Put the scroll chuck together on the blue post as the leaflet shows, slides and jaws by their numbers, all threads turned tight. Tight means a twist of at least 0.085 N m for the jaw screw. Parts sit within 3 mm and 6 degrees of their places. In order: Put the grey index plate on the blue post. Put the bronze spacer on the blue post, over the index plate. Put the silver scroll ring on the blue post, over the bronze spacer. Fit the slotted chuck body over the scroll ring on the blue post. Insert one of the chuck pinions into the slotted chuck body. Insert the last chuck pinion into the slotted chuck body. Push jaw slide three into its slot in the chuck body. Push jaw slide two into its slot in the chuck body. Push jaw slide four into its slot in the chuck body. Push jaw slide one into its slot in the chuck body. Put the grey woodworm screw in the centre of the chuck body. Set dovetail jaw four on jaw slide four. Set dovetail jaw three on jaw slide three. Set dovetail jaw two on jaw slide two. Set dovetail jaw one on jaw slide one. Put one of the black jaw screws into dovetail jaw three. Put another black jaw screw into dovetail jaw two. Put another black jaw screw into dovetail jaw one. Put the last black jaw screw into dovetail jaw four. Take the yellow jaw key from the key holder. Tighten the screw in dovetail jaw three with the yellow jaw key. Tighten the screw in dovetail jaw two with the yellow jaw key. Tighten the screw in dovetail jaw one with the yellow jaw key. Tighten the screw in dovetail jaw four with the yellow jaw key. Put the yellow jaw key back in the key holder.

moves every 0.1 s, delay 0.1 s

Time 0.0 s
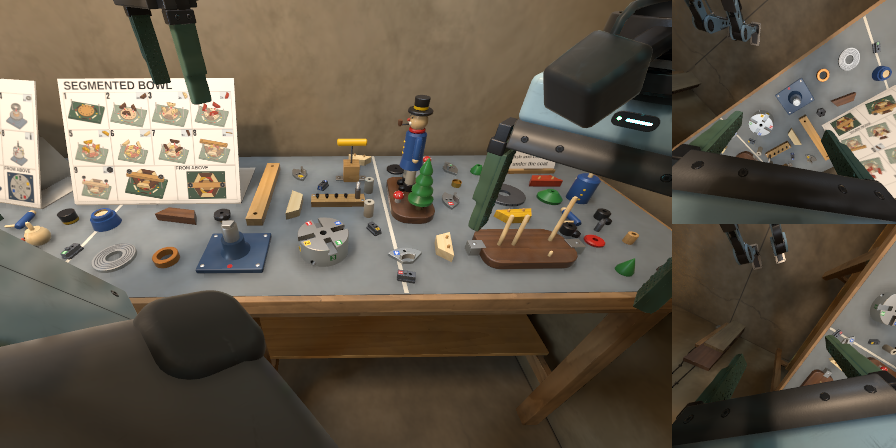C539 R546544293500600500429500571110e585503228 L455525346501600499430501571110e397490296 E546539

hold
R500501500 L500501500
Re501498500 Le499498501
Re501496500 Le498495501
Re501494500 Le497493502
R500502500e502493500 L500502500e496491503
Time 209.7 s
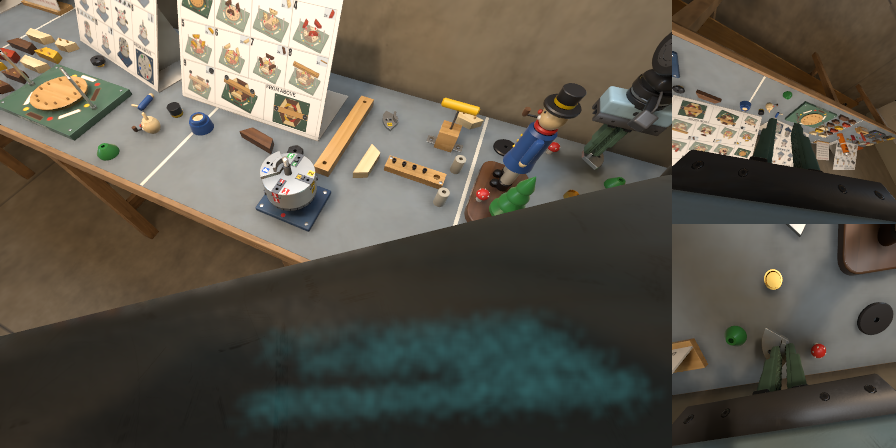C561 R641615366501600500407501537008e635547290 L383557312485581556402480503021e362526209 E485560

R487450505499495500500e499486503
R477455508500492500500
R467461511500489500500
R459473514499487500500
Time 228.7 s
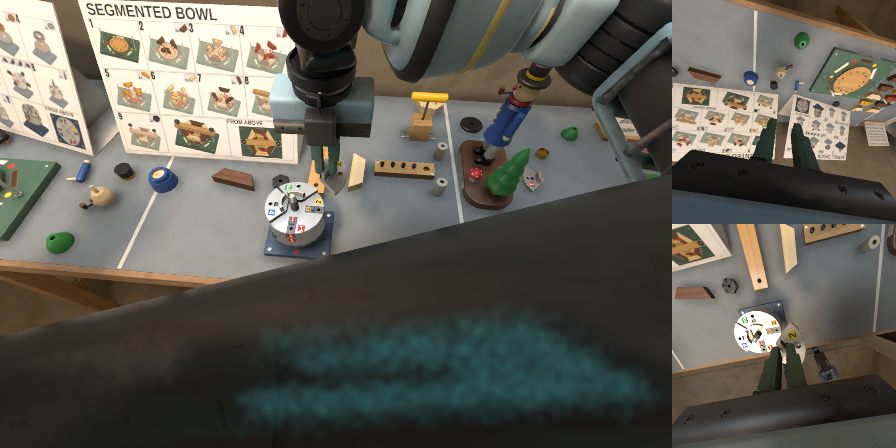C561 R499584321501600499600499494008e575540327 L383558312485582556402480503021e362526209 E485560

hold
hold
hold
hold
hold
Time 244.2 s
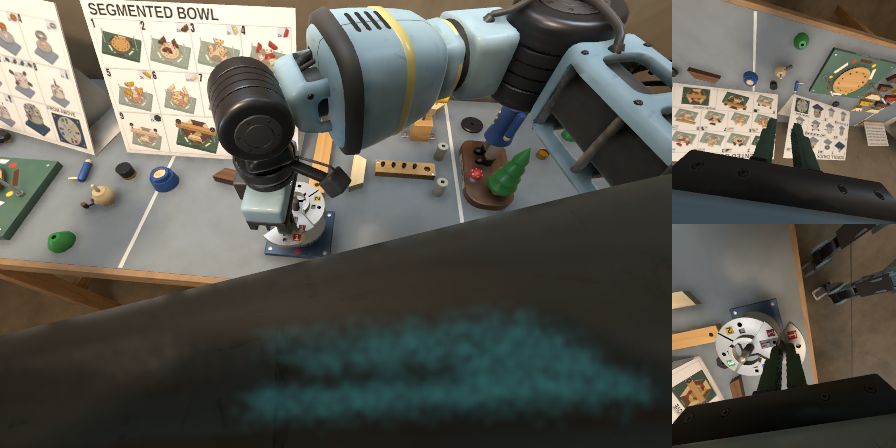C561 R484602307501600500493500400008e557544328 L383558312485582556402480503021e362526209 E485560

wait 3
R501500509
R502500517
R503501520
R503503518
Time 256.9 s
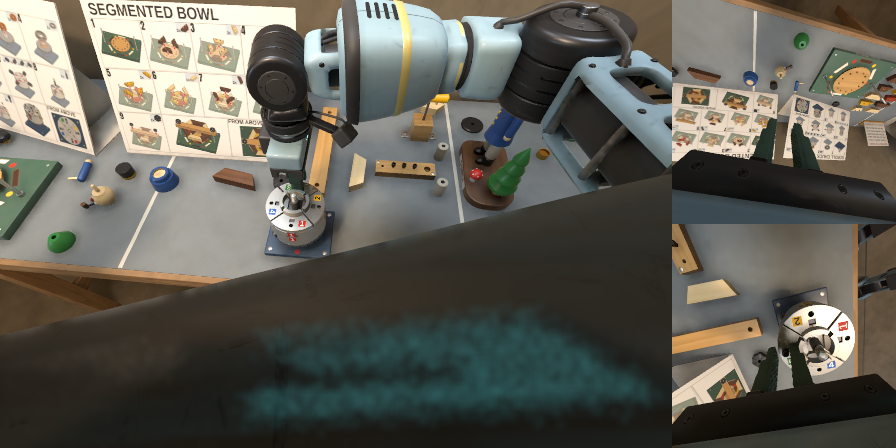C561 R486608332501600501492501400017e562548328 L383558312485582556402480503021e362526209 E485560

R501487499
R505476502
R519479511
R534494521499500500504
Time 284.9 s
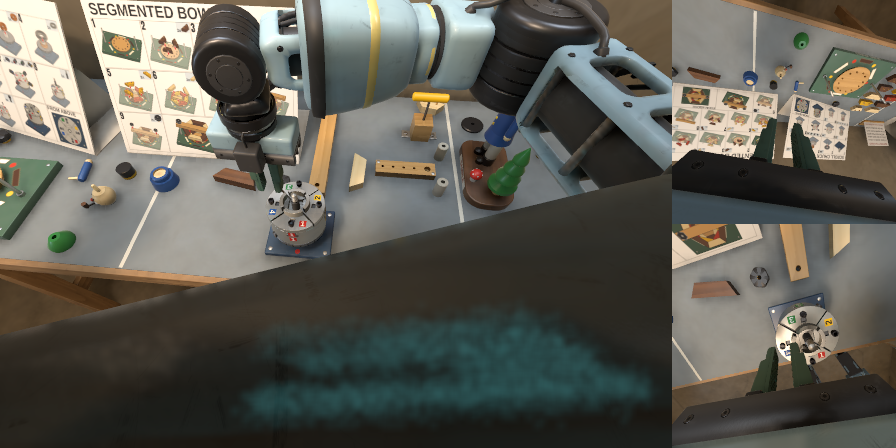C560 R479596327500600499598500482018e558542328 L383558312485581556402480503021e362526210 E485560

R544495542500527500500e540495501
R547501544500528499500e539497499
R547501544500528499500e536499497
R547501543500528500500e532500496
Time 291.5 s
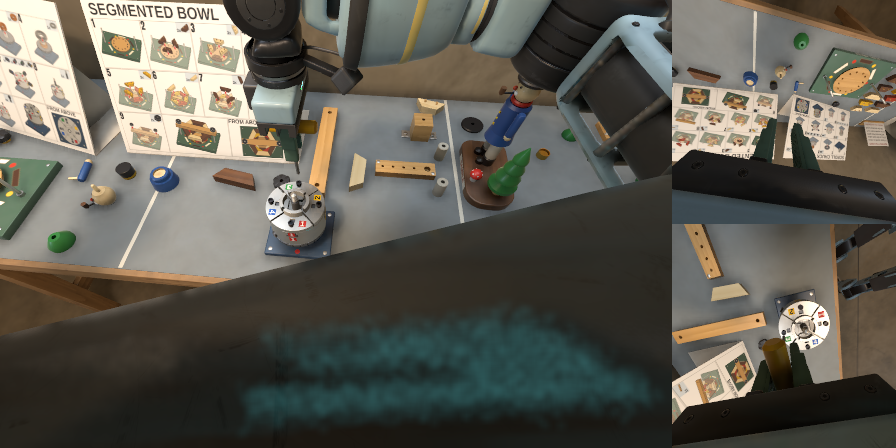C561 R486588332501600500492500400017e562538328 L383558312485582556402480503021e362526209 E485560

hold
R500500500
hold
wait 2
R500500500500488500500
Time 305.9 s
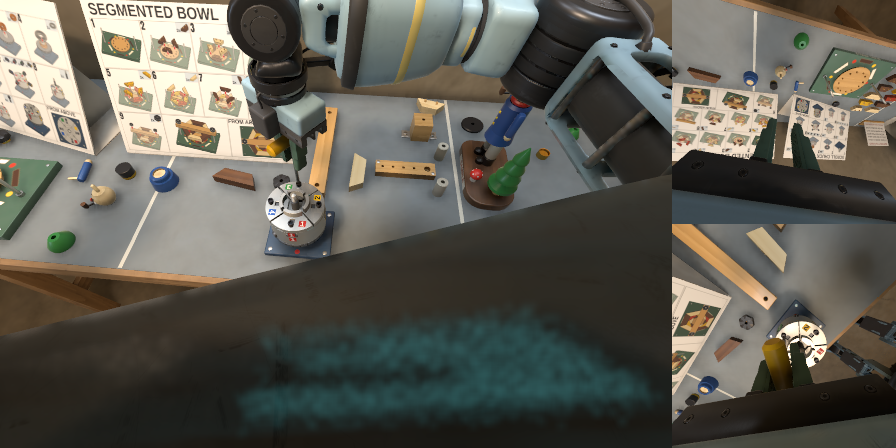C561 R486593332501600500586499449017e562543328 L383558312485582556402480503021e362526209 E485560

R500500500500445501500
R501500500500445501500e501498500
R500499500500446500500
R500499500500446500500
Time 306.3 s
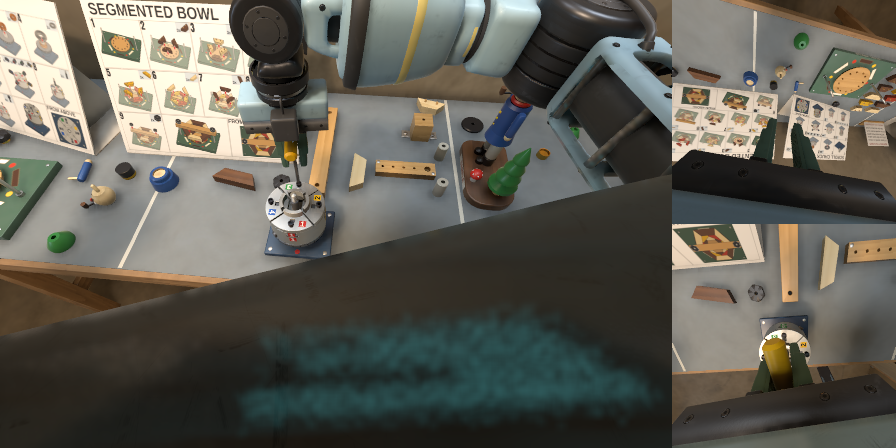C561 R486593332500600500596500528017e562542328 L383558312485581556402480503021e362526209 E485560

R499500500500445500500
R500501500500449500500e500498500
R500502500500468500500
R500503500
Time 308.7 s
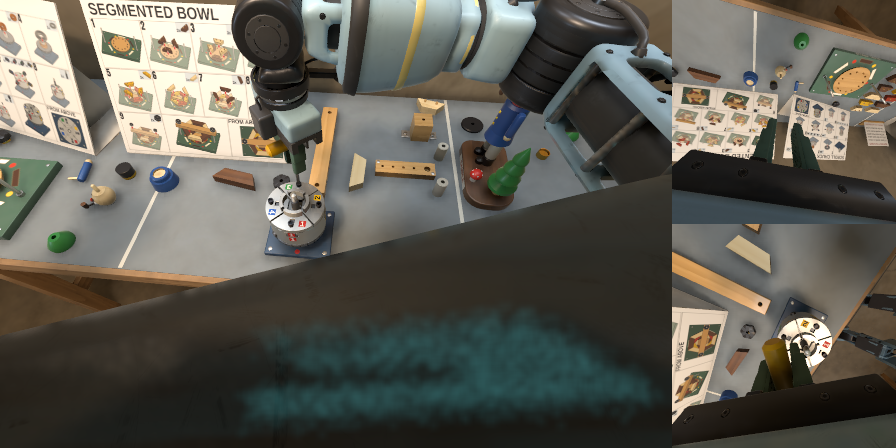C561 R486595332500600500537500407017e562545328 L383558312485582556402480503021e362526209 E485560

R500500500499555500500
R500500500500555500500
R500500500500555500500e501499500
R500499499500554500500
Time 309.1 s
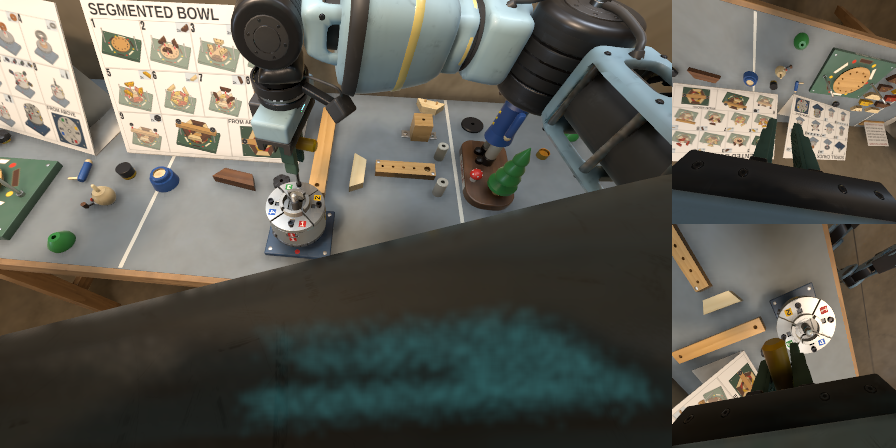C561 R486595332501600500457500410017e562545328 L383558312485582556402480503021e362526209 E485560

R500499499500554500500
R500500500499555500500
R500500500499555500500e500501500
R500500500500555500500
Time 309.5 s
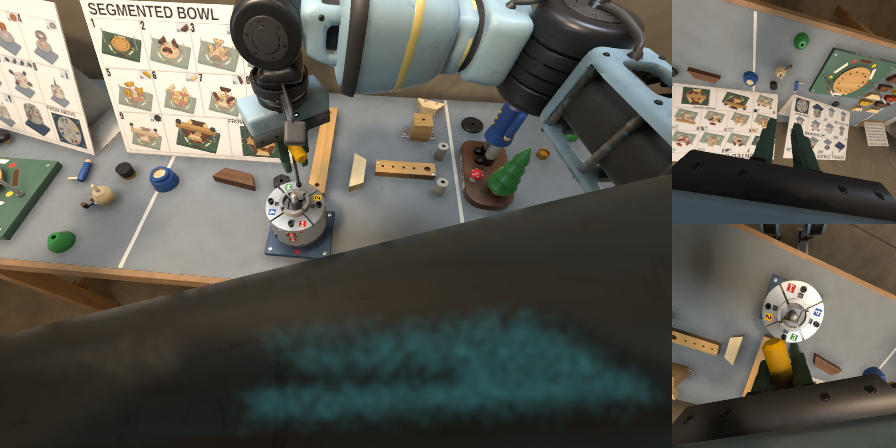C561 R486595332500600499405500470017e562546328 L383558312485582556402480503021e362526209 E485560

R501500500500555500500
R501499499500555500500
R500499499500554499500e499500500
R500500500499554499500
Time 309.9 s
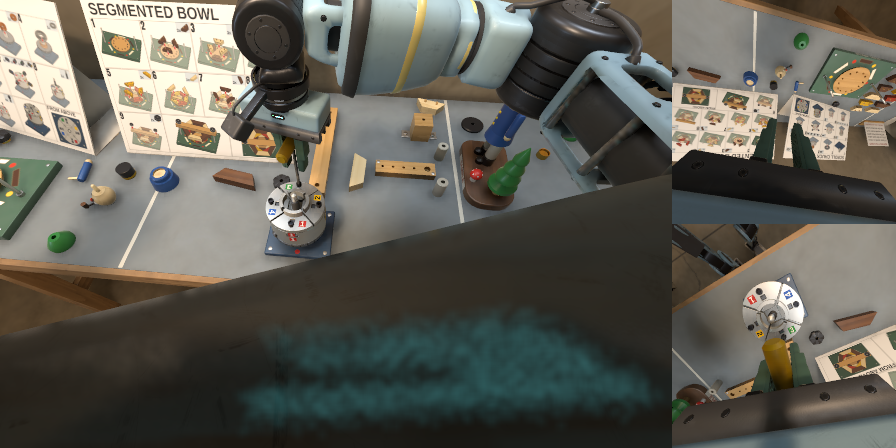C561 R486595332500600500413500549017e562547328 L383558312485582556402480503021e362526209 E485560

R500499501499551500500
R500496500500532500500
R501494501500508500500
R500495500500479500500e500493500
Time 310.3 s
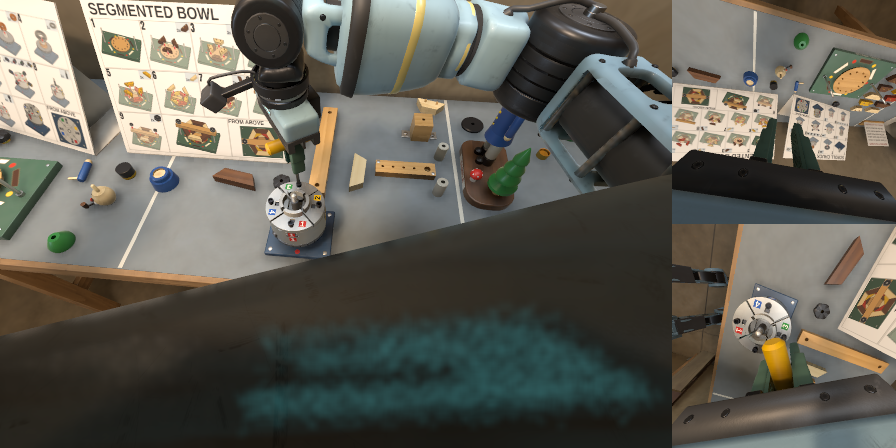C561 R486594332500600499454501589017e562547328 L383558312485582556402480503021e362526209 E485560

R500499500500457500500e500494500
R499500500501448500500
R500500500500446500500
R500500499500445500500
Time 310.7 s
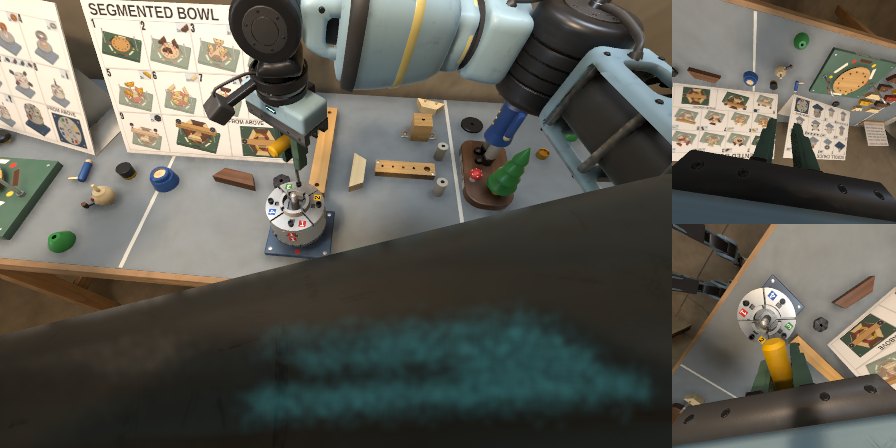C561 R486593332501600500411501546017e562546328 L383558312485582556402480503021e362526209 E485560

R500500500500446500500e501497500
R500500500500446500500
R500499500500445500500
R500500500500445500500
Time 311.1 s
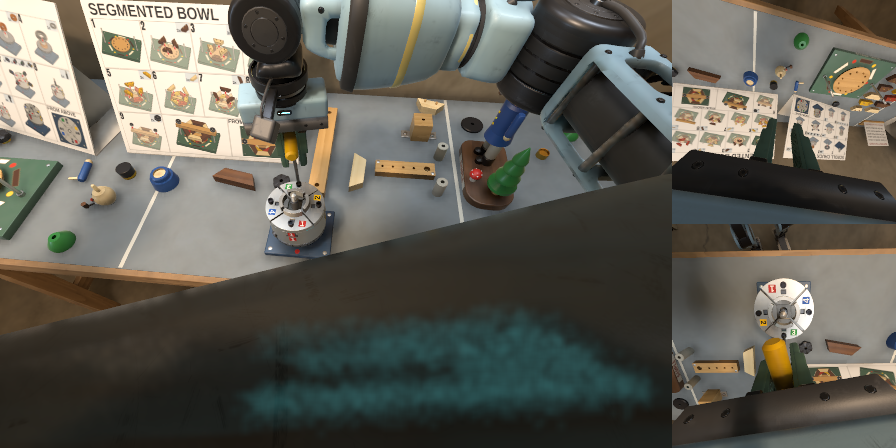C561 R486593332501600500406500466017e562545328 L383558312485581556402480503021e362526209 E485560

R500500500500445500500e501497500
R500500500500445500500
R500500500500445500500
R500500500500446500500
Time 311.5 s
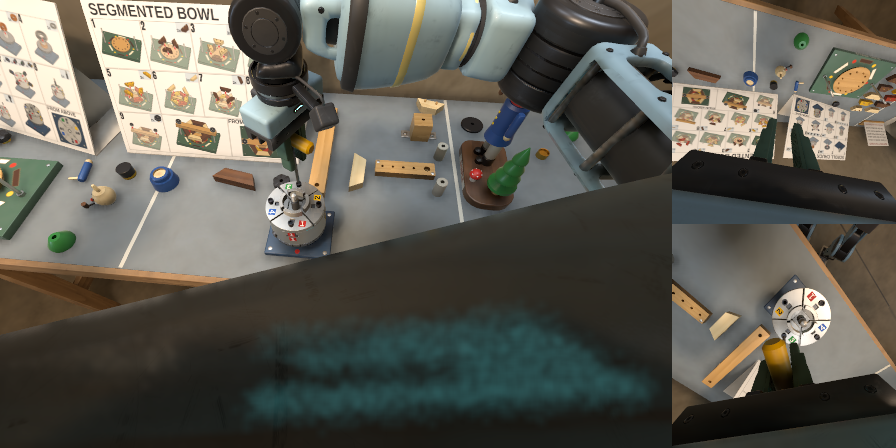C561 R486593332500600500461500408017e562545328 L383558312485581556402480503021e362526209 E485560

R500499500500446500500e501497500
R500499500500445500500
R500500500500445500500
R500501500500445500500
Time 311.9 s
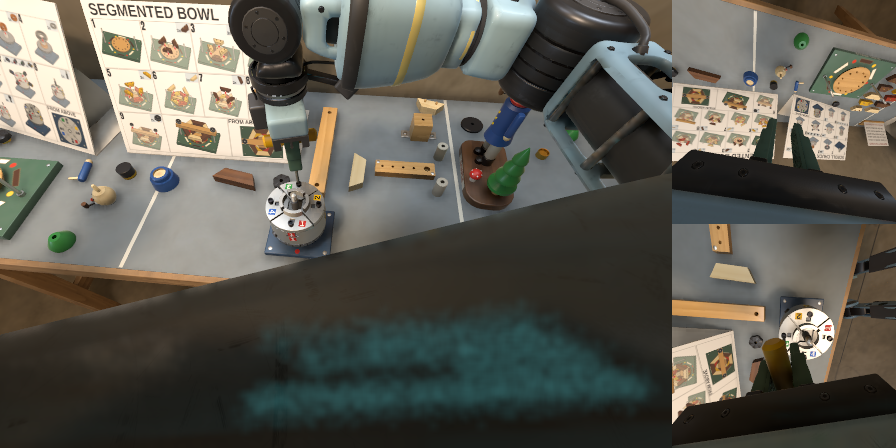C561 R486593332501600500541500409017e562545328 L383558312485581556402480503021e362526210 E485560

R500500500500445500500e501497501
R500499500500445500500
R500499500500445500500
R500500500500446500500
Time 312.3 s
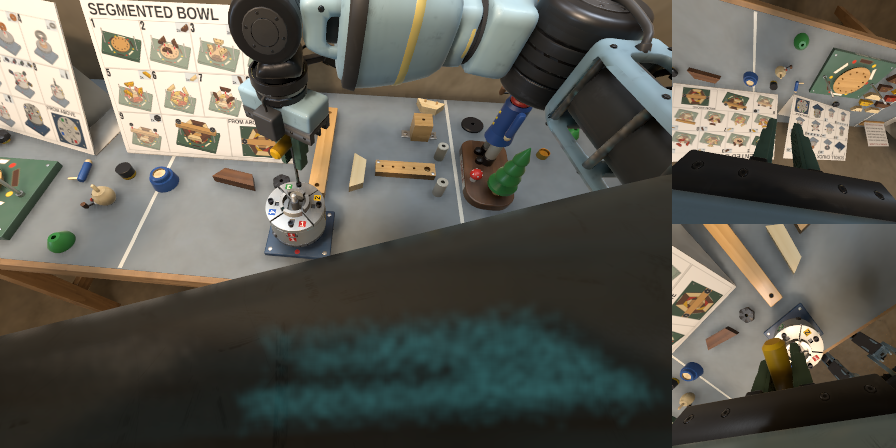C561 R486593332501600500595499468017e562544328 L383558311485582556402480503021e362526209 E485560

R500501500500446500500e501498499
R500500500500445500500
R500499500500445500500
R500501500499445500500
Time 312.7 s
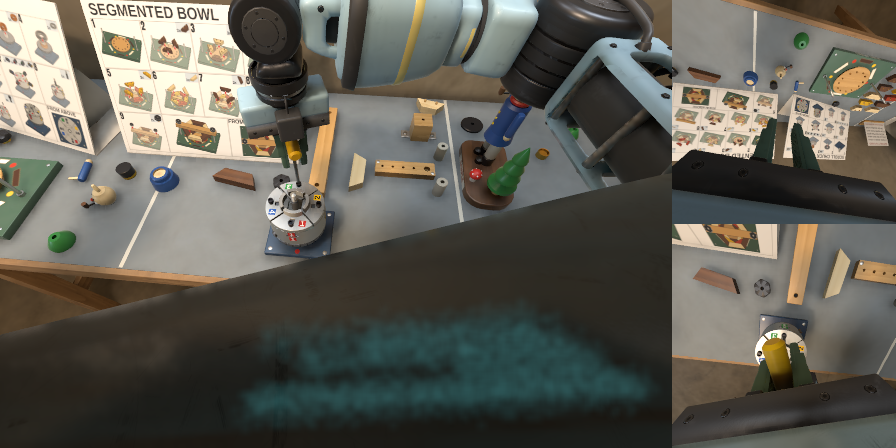C560 R486593332501600500588499547017e562544328 L383558312485581556402480503021e362526210 E485560

R500500501499449500500e501498501
R500502500500468500500
R500504500
R500503500
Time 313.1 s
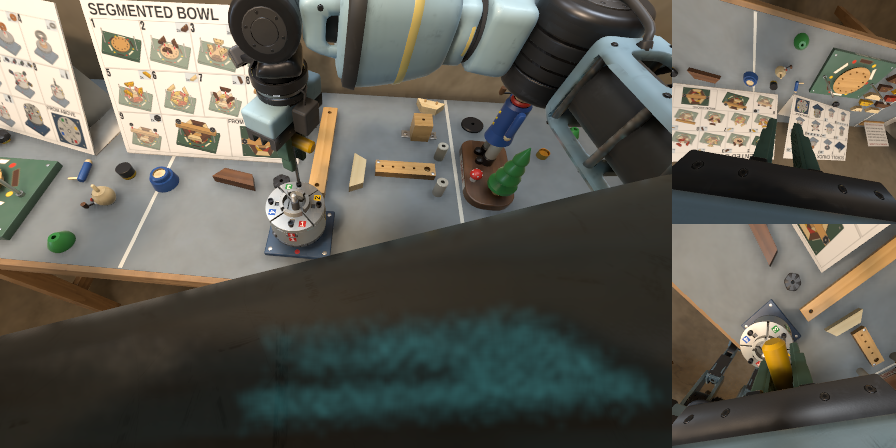C561 R486594332501600500547500588017e562543328 L383558312485582556402480503021e362526209 E485560

R500503499500500500500
R500502499
hold
hold
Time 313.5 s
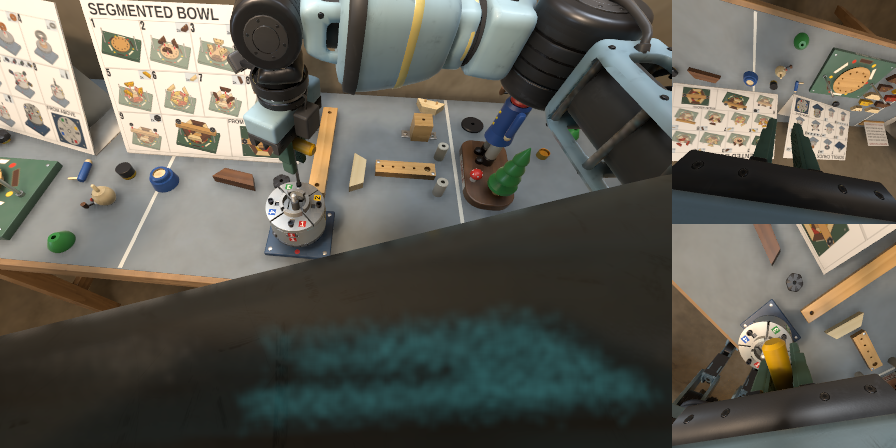C561 R486595332501600500547500588017e562544328 L383558312485582556402480503021e362526209 E485560

R500500500499522500500
R501500500499545500500
R501500499500554500500
R500500499500554499500e500499500
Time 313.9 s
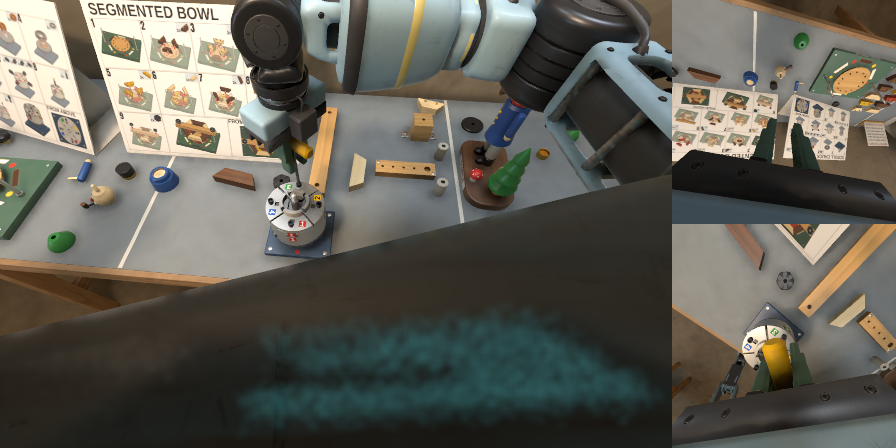C561 R486595332500600499579500561017e563545328 L383558312485582556402480503021e362526209 E485560

R500500499500555499500
R500500499500555499500
R500500499500554500500
R500500500499554500500e501500500
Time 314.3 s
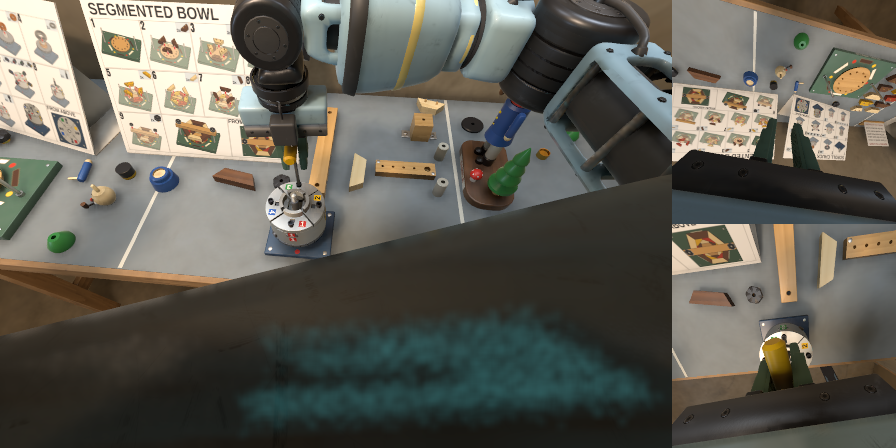C561 R486595332501600500599499483017e562545328 L383558312485582556402480503021e362526209 E485560

R500500500499555500500
R500500499500555500500
R500500499500555500500
R500500500499555500500e500500499
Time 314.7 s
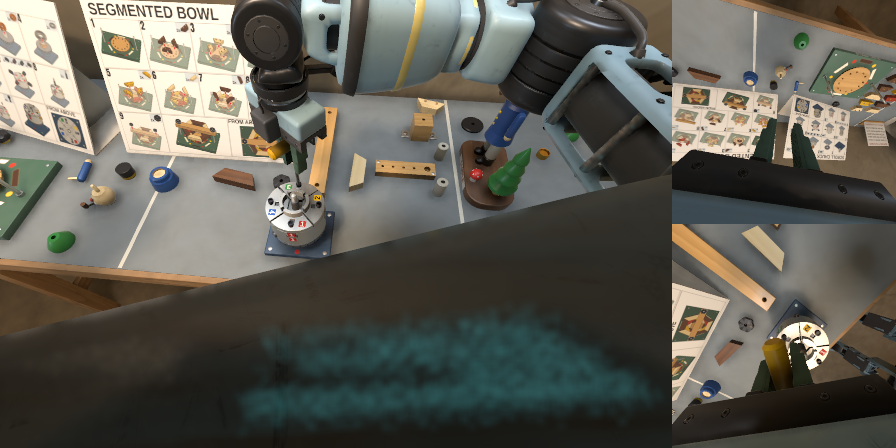C561 R486595332500600500555500417017e562546328 L383558312485582556402480503021e362526209 E485560

R500500500499555500500
R500500499500554499500
R500500500500554499500
R500500499500555500500e500501501
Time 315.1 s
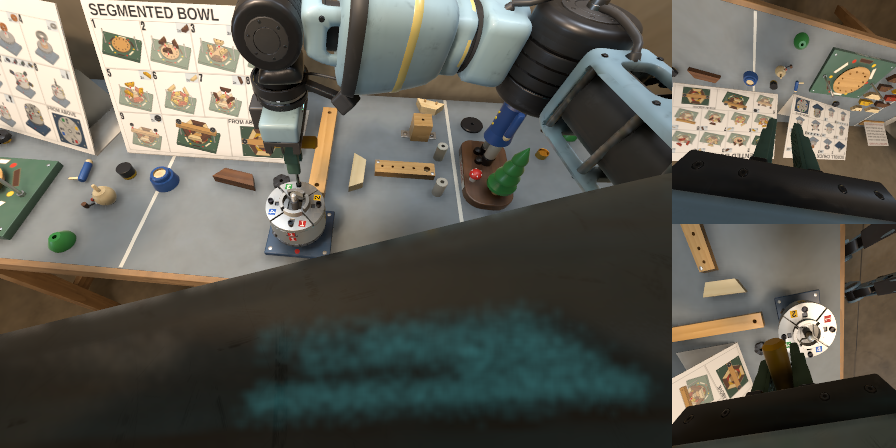C561 R486595332501600500477500403017e562547328 L383558312485582556402480503021e362526210 E485560

R500500499500555500500
R500500499500554500500
R500500500499554500500
R500500500499555500500e500500499
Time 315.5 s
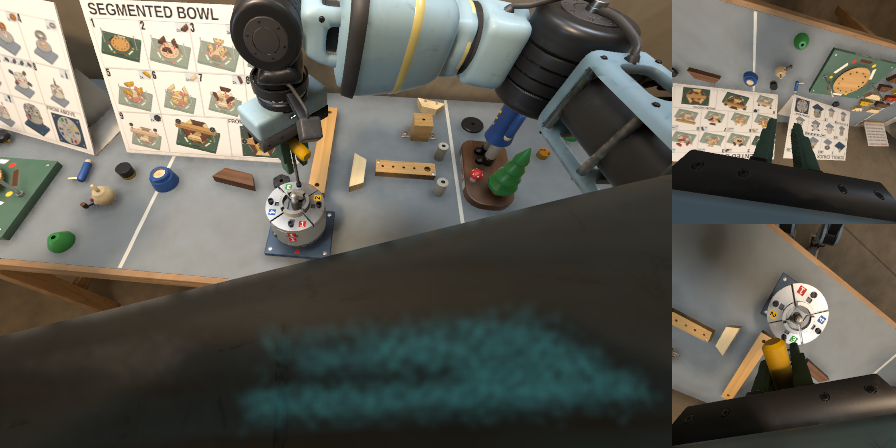C561 R486595332501600500413501450017e562548328 L383558312485582556402480503021e362526209 E485560

R500500500500555500500
R500499500500555500500
R500500500500555500500
R500500500500554500500e500501500
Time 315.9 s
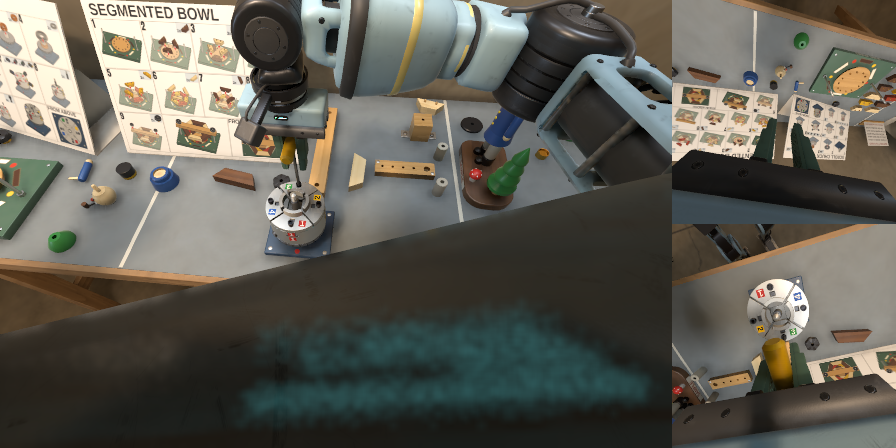C561 R486595332500600499405500530017e562549328 L383558312485582556402480503021e362526210 E485560

R501499499500554500500
R500499499500551500500
R500497500500532499500
R500494500500508499500
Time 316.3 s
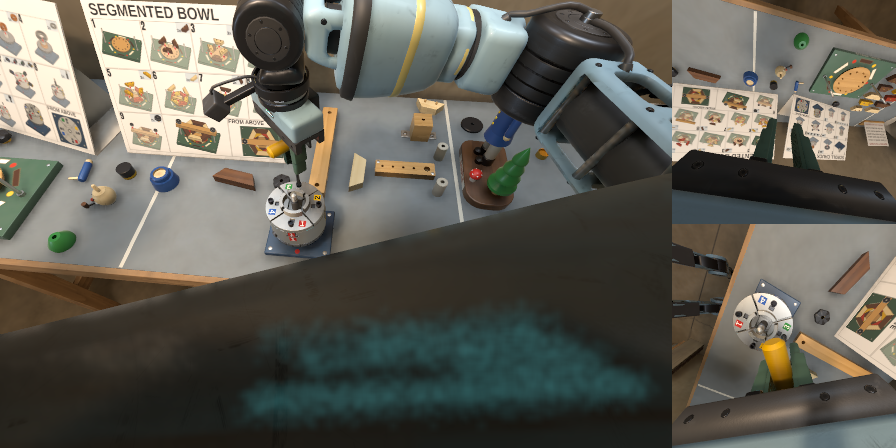C561 R486595332500600500451500587017e562549328 L383558312485582556402480503021e362526209 E485560

R500494500500479500500
R500498501499457500500
R500500501499447500500e501495501
R500500500500446501500
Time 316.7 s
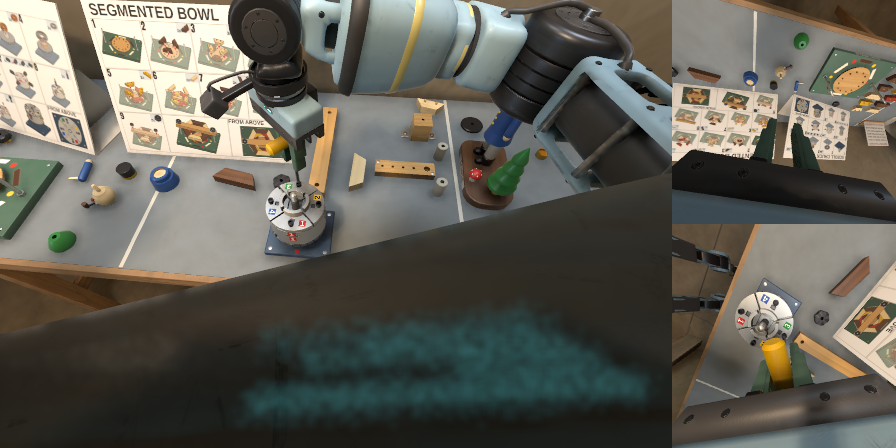C560 R486594332501600499421501562017e561548328 L383558312485582556402480503021e362526210 E485560

R501500500500446501500
R500500500500445500500
R500500500500445500500e499496500
R500500500500445500500
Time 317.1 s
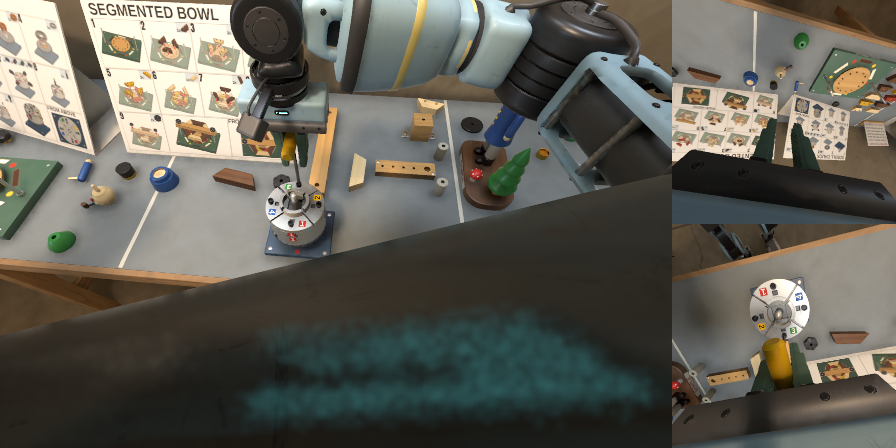C561 R486593332500600499401500484017e562547328 L383558312485581556402480503021e362526209 E485560

R500499500500446500500
R500500499500446500500
R500500500500445500500e500497500
R500500500500445500500
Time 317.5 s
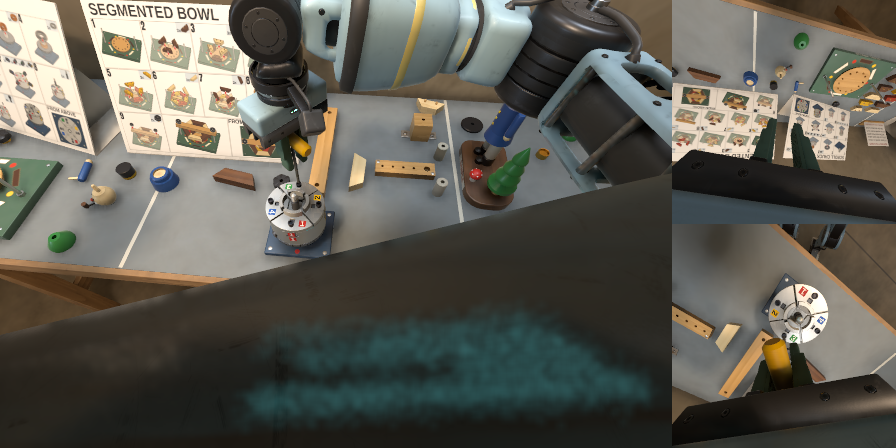C561 R486593332501600500444500417017e562546328 L383558312485582556402480503021e362526209 E485560

R500499500500445500500
R500500500500445500500
R500500500500445500500e501497501
R500500500500445500500
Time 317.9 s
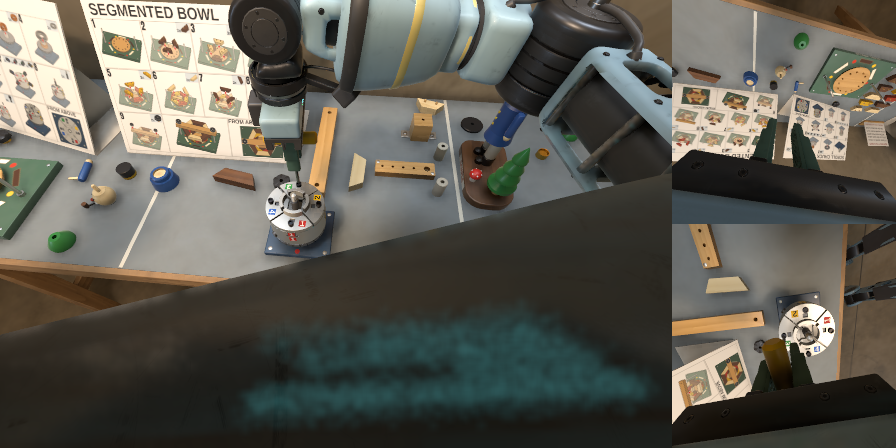C561 R486593332501600500522500403017e562545328 L383558312485582556402480503021e362526210 E485560

R500500500500446500500
R500499500500446501500
R500500500500445500500e501497500
R500500500500445500500
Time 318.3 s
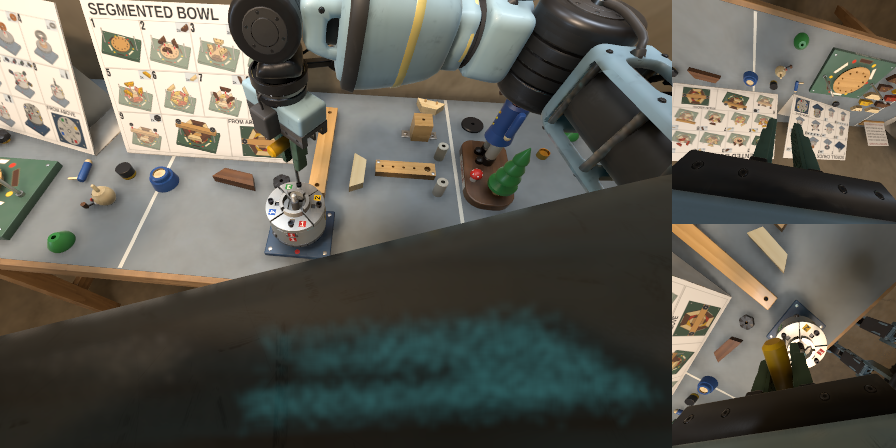C561 R486593332500600500586500449017e562545328 L383558312485581556402480503021e362526209 E485560

R500500500500445500500
R500500500500445500500e501498500
R500500500500445500500
R500499500500445500500
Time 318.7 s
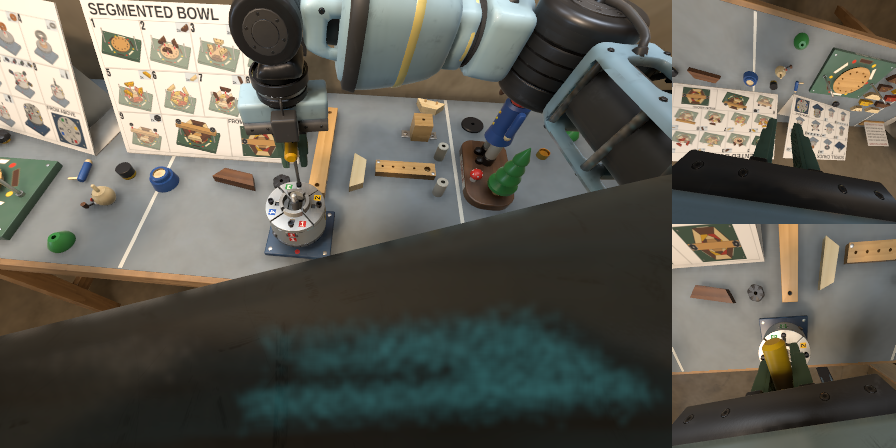C561 R486593332501600500596499529017e562544328 L383558312485582556402480503021e362526209 E485560

R500500500499446500500
R499500501499449500500e501497500
R500502500500468501500
R500504500500488500500
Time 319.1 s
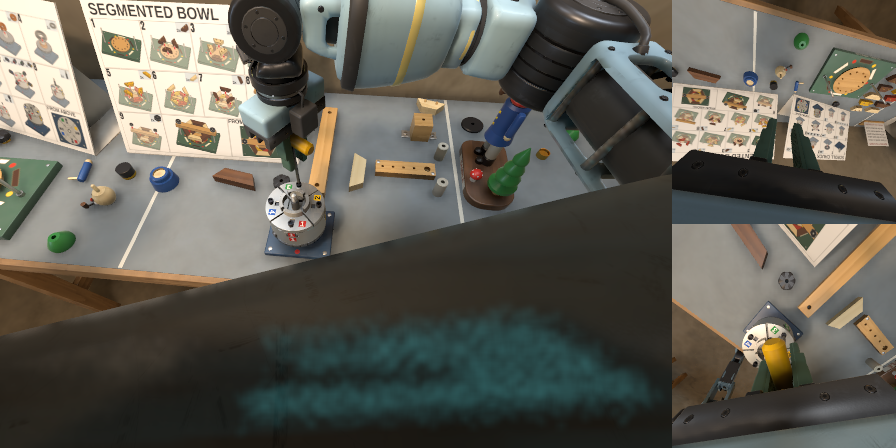C561 R486593332501600499549500587017e562543328 L383558312485582556402480503021e362526209 E485560

R501505499500498500500
R500504499
hold
hold
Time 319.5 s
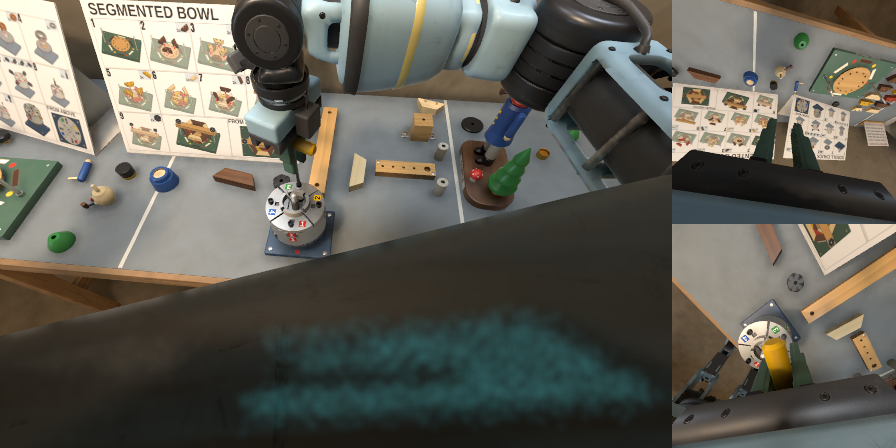C561 R486595332500600500546500589017e562544328 L383558312485582556402480503021e362526209 E485560

hold
R500500499500523500500
R500500499500546500500
R500500500499554500500
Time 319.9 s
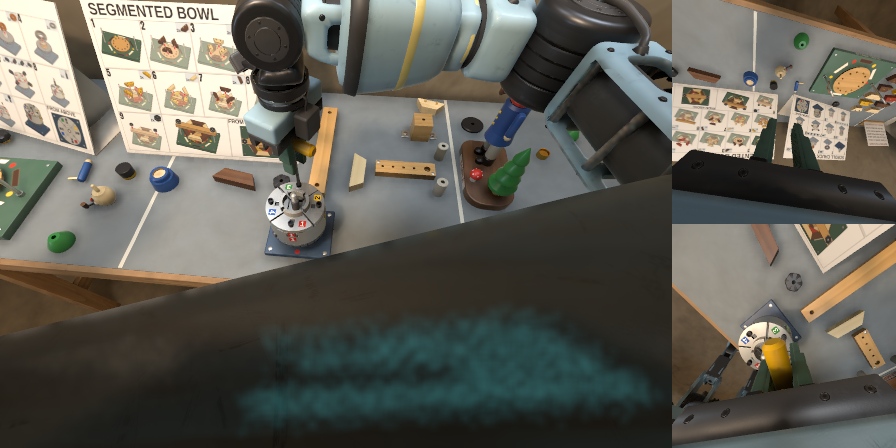C561 R486595332500600500565500576017e562545328 L383558312485582556402480503021e362526209 E485560

R500500500499554500500e499500500
R501500500499555500500
R500500499500555499500
R500500499500555499500
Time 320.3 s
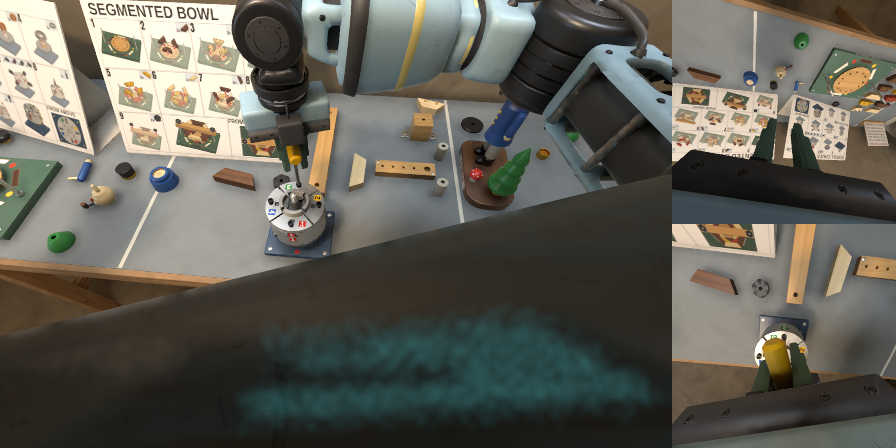C561 R486595332500600500600500504017e562546328 L383558312485582556402480503021e362526209 E485560

R500500499500555500500e499500500
R500500500499555500500
R500500500499555500500
R500500499500554500500
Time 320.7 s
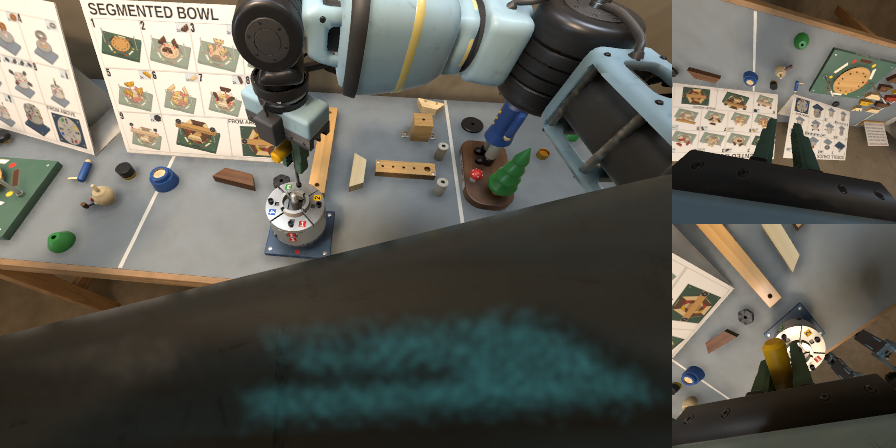C561 R486595332500600499571499430017e562547328 L383558312485582556402480503021e362526209 E485560

R500500499500554499500e500500500
R500500500499555500500
R500500500499555500500
R500500499500555500500
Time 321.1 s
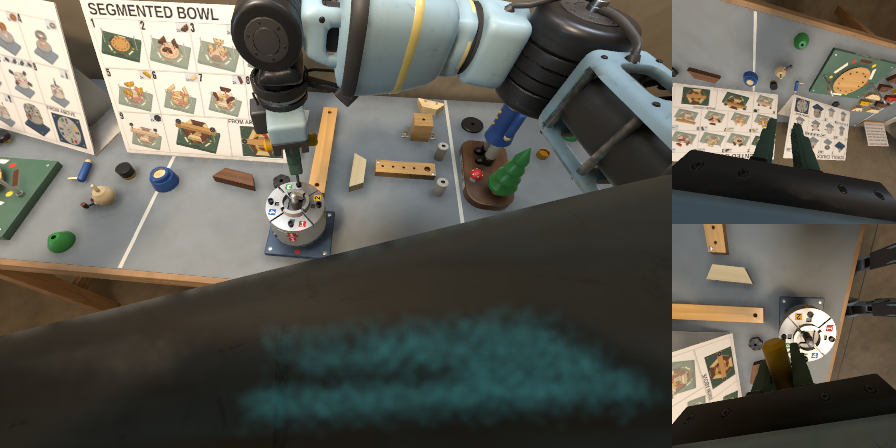C561 R486595332500600500497500400017e562547328 L383558312485582556402480503021e362526209 E485560

R500500499500555499500e499500500
R500500500499555500500
R500500500499555500500
R500499499500555500500
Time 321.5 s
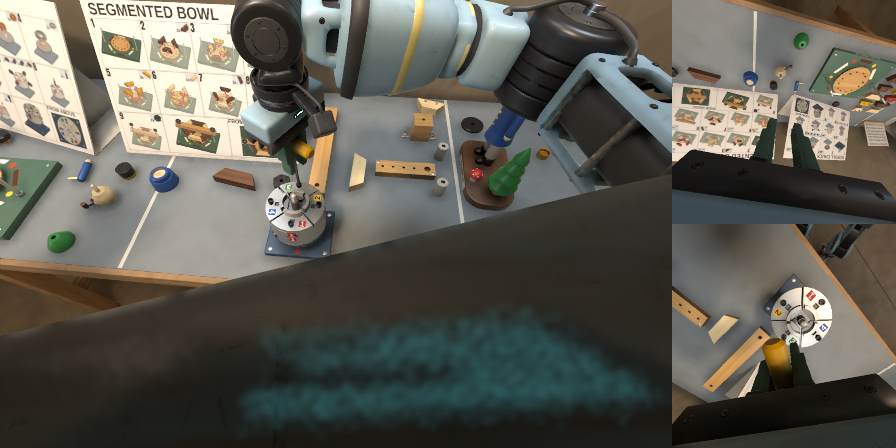C561 R486595332500600499425500434017e562548328 L383558312485582556402480503021e362526209 E485560

R500499500500554499500e499500499
R500500499500554500500
R500500500500555500500
R500500500500555500500
